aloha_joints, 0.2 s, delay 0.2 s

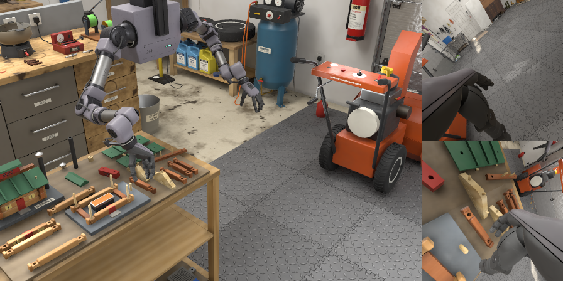R joints 14 42 93 61 -87 -104, 506 -483 821, 46 -29 -84, -10 92 -37, 60, tips 15 9 124, 24 85 125, 5 84 125, -11 40 66, -27 38 60. L joints -48 57 117 8 -30 50, 303 443 739, 0 0 -100, -100 0 0, 96, tips 15 12 123, 26 -105 124, 5 -106 125, -16 -106 122, -40 -102 103. Torso joints 404. Base. Camera 1642 -1295 1755, -60 63 -49, 73 68 -1
[-0.841, 1.001, 2.039, 0.140, -0.517, 0.878, 1.00, 0.015, 0.012, 0.123, 0.026, -0.105, 0.124, 0.005, -0.106, 0.125, -0.016, -0.106, 0.122, -0.040, -0.102, 0.103, 0.237, 0.731, 1.630, 1.059, -1.516, -1.822, 0.63, 0.015, 0.009, 0.124, 0.024, 0.085, 0.125, 0.005, 0.084, 0.125, -0.011, 0.040, 0.066, -0.027, 0.038, 0.060, 0.404, 0.000, 0.000, 0.000]

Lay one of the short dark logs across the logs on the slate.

[-0.841, 0.999, 2.038, 0.140, -0.516, 0.876, 1.00, 0.015, 0.012, 0.123, 0.026, -0.105, 0.124, 0.005, -0.106, 0.125, -0.016, -0.106, 0.122, -0.040, -0.102, 0.103, 0.244, 0.739, 1.611, 1.113, -1.529, -1.801, 0.49, 0.015, 0.017, 0.124, 0.023, 0.076, 0.125, 0.005, 0.076, 0.125, -0.012, 0.041, 0.065, -0.027, 0.038, 0.060, 0.404, 0.000, 0.000, 0.000]
